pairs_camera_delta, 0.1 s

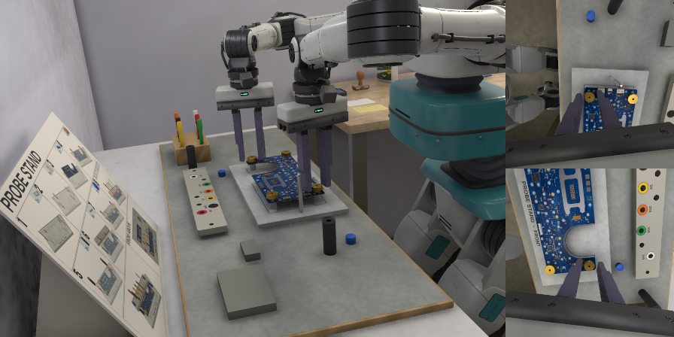R -4 -33 1223, 9 93 35, -99 7 7, 32. L 126 27 1027, 9 93 35, -92 21 -34, 32. Base. Camera 461, -9 -93 -35

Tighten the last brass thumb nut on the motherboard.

R: position x=+1 y=+0 z=+0 rotation rx=+0.0 ry=-0.1 rz=+0.0 | L: position x=+0 y=+0 z=+0 rotation rx=+0.0 ry=+0.0 rz=+0.0 | base forward=+0 left=+0 turn_left=+0.0
